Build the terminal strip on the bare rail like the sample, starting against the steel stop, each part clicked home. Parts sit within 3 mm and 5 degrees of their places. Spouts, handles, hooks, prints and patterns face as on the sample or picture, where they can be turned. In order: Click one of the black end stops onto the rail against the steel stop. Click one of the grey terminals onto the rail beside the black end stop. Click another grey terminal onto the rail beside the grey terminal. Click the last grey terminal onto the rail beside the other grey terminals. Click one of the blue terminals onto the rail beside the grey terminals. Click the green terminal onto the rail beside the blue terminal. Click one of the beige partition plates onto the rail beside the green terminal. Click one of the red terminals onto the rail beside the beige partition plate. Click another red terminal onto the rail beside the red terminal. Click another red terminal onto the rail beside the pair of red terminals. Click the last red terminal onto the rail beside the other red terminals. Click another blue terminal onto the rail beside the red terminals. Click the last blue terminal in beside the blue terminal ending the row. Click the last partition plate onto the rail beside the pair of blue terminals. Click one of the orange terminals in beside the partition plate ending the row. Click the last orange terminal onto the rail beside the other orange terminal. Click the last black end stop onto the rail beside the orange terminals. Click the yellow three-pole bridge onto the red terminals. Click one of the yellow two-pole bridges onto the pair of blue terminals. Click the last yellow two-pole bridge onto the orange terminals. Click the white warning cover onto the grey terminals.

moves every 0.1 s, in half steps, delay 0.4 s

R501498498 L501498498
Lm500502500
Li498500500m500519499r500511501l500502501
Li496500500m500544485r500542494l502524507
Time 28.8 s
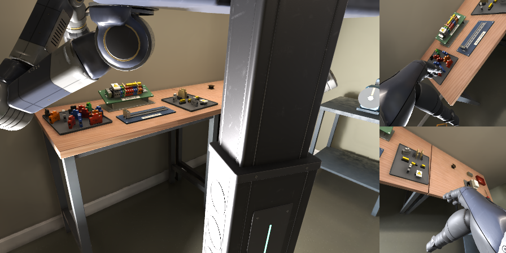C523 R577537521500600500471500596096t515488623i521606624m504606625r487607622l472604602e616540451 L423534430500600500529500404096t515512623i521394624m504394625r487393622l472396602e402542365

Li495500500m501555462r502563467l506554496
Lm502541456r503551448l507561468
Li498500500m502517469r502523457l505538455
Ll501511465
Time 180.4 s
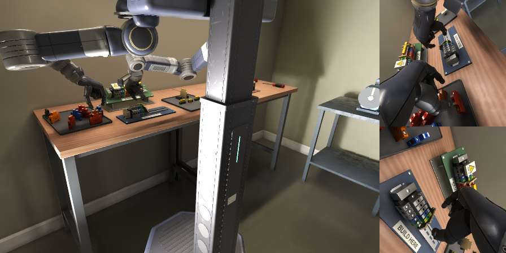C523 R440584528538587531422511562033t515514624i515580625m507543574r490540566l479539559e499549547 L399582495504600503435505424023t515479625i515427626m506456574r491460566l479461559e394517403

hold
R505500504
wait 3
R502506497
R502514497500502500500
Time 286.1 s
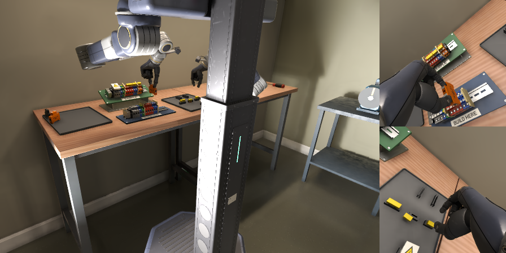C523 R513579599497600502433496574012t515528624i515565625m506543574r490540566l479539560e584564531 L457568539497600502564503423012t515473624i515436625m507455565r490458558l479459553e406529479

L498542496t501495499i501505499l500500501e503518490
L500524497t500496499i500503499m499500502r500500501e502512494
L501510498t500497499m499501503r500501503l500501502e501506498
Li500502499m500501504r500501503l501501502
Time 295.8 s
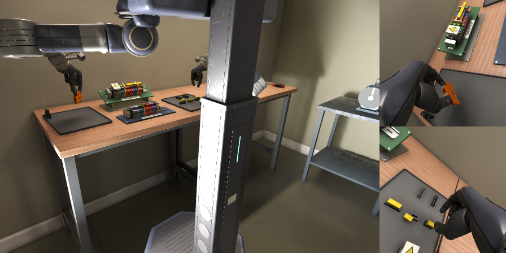C523 R513579599497600502433496574012t515528624i515565625m506543574r490540566l479539560e584564531 L377571507500600503499503400012t515472624i516436625m507455563r490458557l478458551e393511404

L595500537501470498500t500494498e479526564
L595498540501468498500t500493498m500500501e480534590
L597496544501466498500t501490498i501509498e482538610
L596498545502468501500t501485496i502513496e494536634
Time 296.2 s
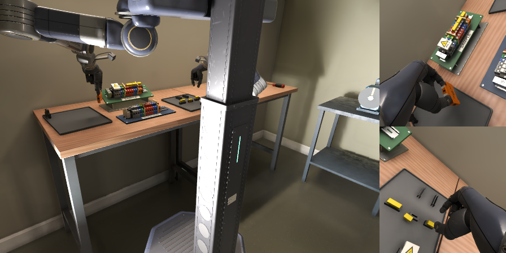C523 R513579599497600502433496574012t515528624i515565625m506543574r490540566l479539560e584564531 L399571514499600503518503402012t516472624i515436625m507455563r490458556l478458551e391499410

L598498546502470501500t502483496i503516495e509528644
L599498545500474500500t501486496i502515495m500500499e527522651
L599500542500476500500t501487497i502514496e543518648
L597498544500480500500t501489498i502512497e556514638
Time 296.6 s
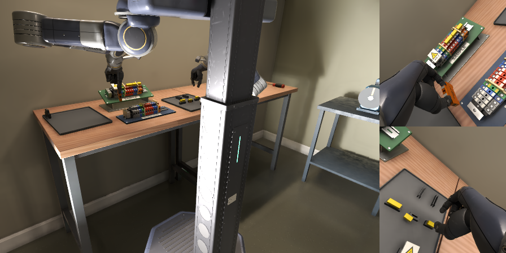C523 R513579598497600502433496574012t515528624i515565625m506543574r490540566l479539560e584564531 L420571523499600503540503409012t515472624i515436625m507455563r490457556l478458551e387506429

L597498544500484500500t501490498i502510497e567518623
L593502540500490500500t500492498i501508498e567514603
L582512534500492500500t500494499i500506499e569516585
L558528523t500496499i500504499m499500502r500500501l500501501e549520555
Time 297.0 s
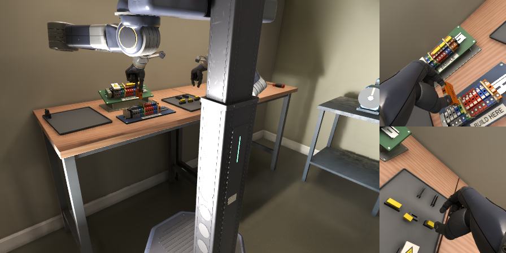C523 R513579599497600502433496574012t515528624i515565625m506543574r490540566l479539560e584564531 L441571533498600503557504418011t515472624i515436625m507455563r490457556l478458551e392511461

L532548511t500497499i500504499m499500503r500501502l501501502
L510560503i500503499m500501504r500501503l501501503
L501558498t500498499m500501504r500501504l501501503
L500546497t501497499m500500504r500501503l500501503e506520499
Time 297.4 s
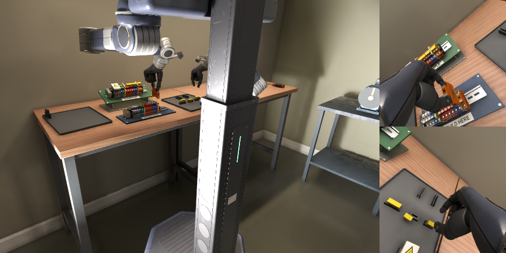C523 R513579599497600502433496574012t515528624i515565625m506543574r490540566l479539560e584564531 L460572542497600503563504423012t515473624i515436626m507455563r490457556l478458551e407515484

L500528497t501494499i501507498
L501514496t501489498i502511497m500499499r500500499l500500499
Lt501484496i502515495m500500497r500499497l501499498
Lm500500497
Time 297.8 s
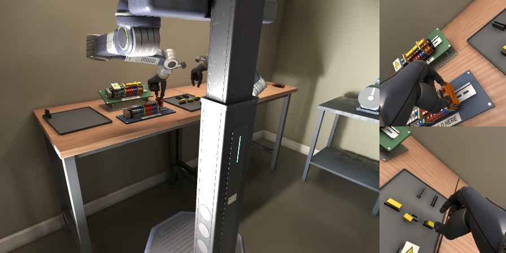C523 R513579599497600502433496574012t515528624i515565625m506543574r490540566l479539560e584564532 L463585543497600503563504423012t515473624i515435626m507457567r490458560l479460555e411521487

Lt501487496i502513496m500500497r500499497l500499498
Lt501488497i502512497l500499498
L500498497500498500500i502511497m500499498r500499498
L498498499t501489497l500499498
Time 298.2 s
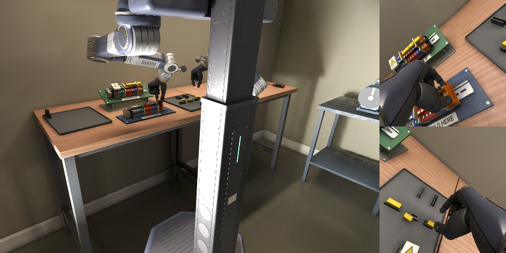C523 R513579599497600502433496574012t515528624i515565625m506543574r490540566l479539560e584564531 L463588543497600503563504423011t516472624i515436625m507456566r490458559l479460554e412523487

L498502499499500502500t500490498i501510497
L497504498496500502500t500491498i501509498
L495506496t500492498
L497506498t500493498i501507498
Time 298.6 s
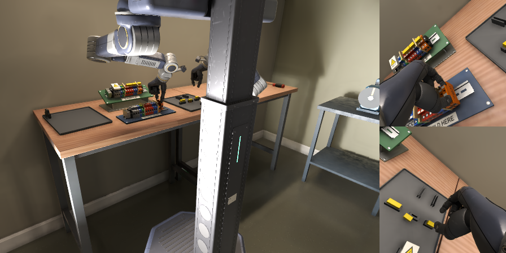C523 R513579599497600502433496574012t515528624i515565625m506543574r490540566l479539560e584564531 L463588543497600503564504423012t516472624i515436625m507455564r490457557l478458552e412523487

L498508496t501495499i501506499l501501501
L499512494t501496499i501504499m500500502r500501501l501501502
L500520497i501505499m500501503r500501502
L500528497i500504499r500501502l500501502
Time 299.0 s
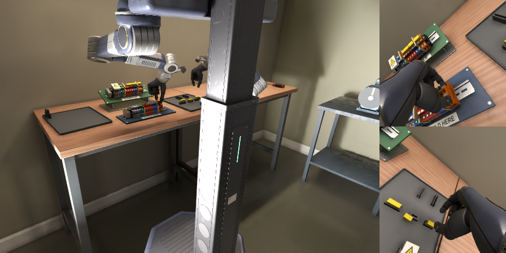C523 R513579599497600502433496574012t515528624i515565625m506543574r490540566l479539560e584564531 L462589543496600501564503423012t515472624i515436626m507455563r490457556l478458551e412523488

L496538495499500502500t500492499i500506499m500500502r500501502e506512502
L496546495t501488498i502512497r500500501
L497548498t502482496i503519494m500500499r500500499l500499500
L497544498t503480495i504521493m500500498r499499498l500499499
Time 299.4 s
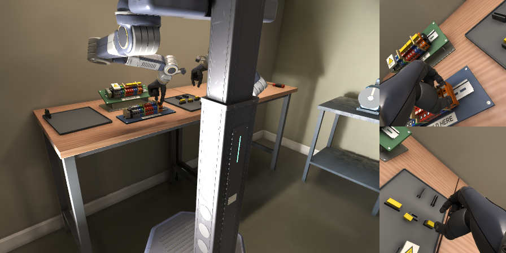C523 R513579598497600503433496574012t515528624i515565625m506543574r490540566l479539560e584564531 L462591543497600502564504423013t516474624i516437625m507456565r490458558l479459552e412525487

L495528496m500499497l500499498
L495512496i503520493r500499498
L498500496t501483496i502518494
L498492496t501484496i502515495
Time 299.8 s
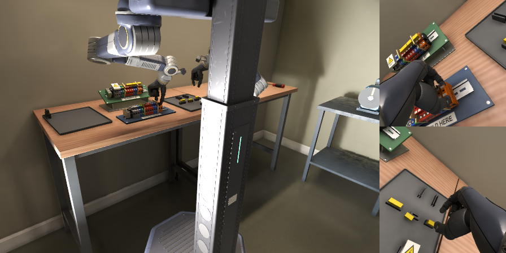C523 R513579598497600503433496574012t515528624i515565625m506543574r490540566l479539560e583564531 L462591543497600502564504423012t514472623i515436625m507456566r490458559l478459553e412525487

L500490497t501487497i502513496
Lt501490498i502509497m500500499
Lt501493498i501507498
Lt500494499i500505499m500500501
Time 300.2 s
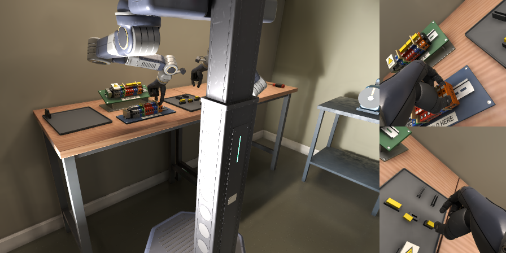C523 R513580599497600502433496574012t515528624i515565625m506543574r490540566l479539560e584564532 L462591543497600500564502423012t515472624i515437625m507455563r490457556l478458551e412525487

Lt500496499i500503499
L500494497t500499500i500501500m500500501
L500492497t500501500i501500500m500500499
L500492497t500502500i500498500m500500499
L500490497t500503500i500497500e499490502
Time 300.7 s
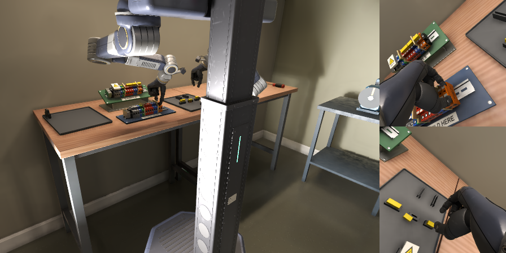C523 R513579599497600502433496574012t515528624i515565625m506543574r490540566l479539560e584564532 L462590543496600501564503423013t515473624i515436625m507455563r490457556l478458551e412524487

L498480496t500505500i500494500m500500501r500500501l500500501e499486502
L493470492t500504500i500494500m500501505r500501502e491482496
L474464485i500495500m500501506r500502506l501502505e473478479
L451466473m500500506r500501504l501501503e456476459
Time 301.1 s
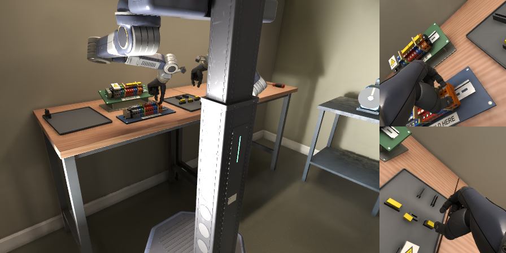C523 R513579599497600502433496574012t515528624i515565625m506543574r490540566l479539560e584564531 L462589543496600501564503423015t515475624i516435626m507455563r490457556l478458551e412524487

L426478462m499500506e441480435
L411490455500498500500m499501505r500500502l501502503e436480419
L405496453l501502503e438486406
L405498453500498500500m500500502r500500502e446486399
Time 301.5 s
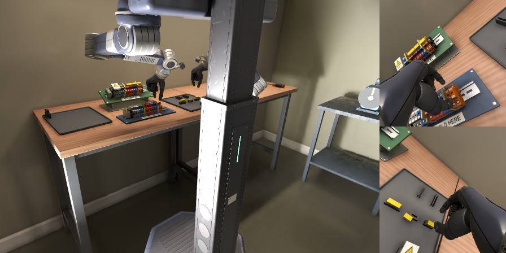C523 R513579599497600502433496574012t515528624i515565625m506543574r490540566l479539560e584564531 L459583542496600501564503423022t515479624i515428626m507456567r490458559l478459553e409520486

L406500452r500500502l500500502e454482395
L407500454500496500500e463478397
L407500454r500500502e474478398
L405498456501496498500r500501501l500499501e483476397
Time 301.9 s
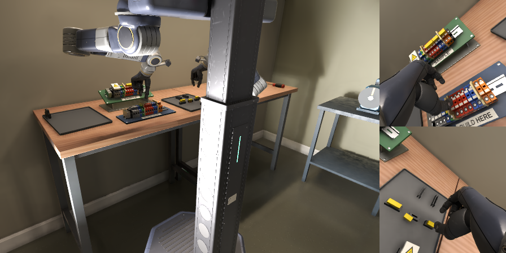C523 R513579599497600502433496574012t515528624i515565625m506543574r490540566l479539560e584564531 L441580533496600501565503424023t515480624i515427626m506457573r490459563l479462557e396516469

L403498459501496498500r500501501e491478403
L401500465500494500500e496480412
L399500471502494501500e503484427
Re500498500 L398500478502496501500e506484442
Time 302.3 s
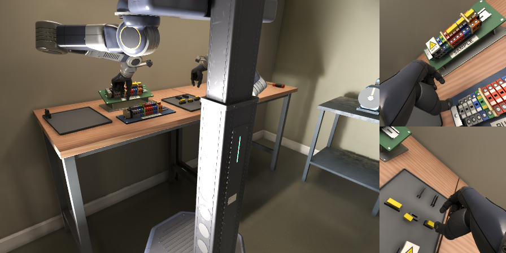C523 R513579599497600502433496574012t515528624i515565625m506543574r490540566l479539560e584564531 L420580524496600501566503425023t515480624i515427626m506456574r490459565l479462559e388511446

L398500486500496500500e506486459
L396498492501494498500e505488474
L398496493e504488485
L398498493502496501500e502492494
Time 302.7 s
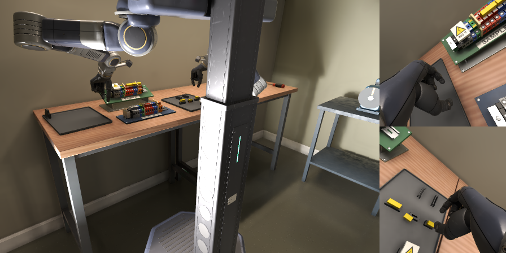C523 R513579599497600502433496574012t515528624i515565625m506543574r490540566l479539560e584563531 L399580516497600502569503428023t515480624i515427626m506456574r490460566l479461560e387507427

L397500490502496501500e501498496
L397498490e500500500
L396498492502498501500e498502509
L399502494
